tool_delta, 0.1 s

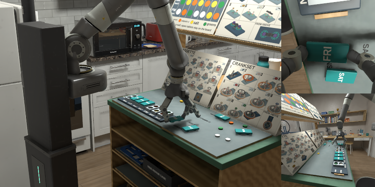R 169 643 1564, 0 100 0, 90 0 43, 67, tips 0 -48 175, 30 108 169, 0 42 175, -30 109 169. Base. Camera 702, 0 32 95, 100 0 0

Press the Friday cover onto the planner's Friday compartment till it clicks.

R520498481500500465485t500530493i500492505m500458484r500497502 B500500500
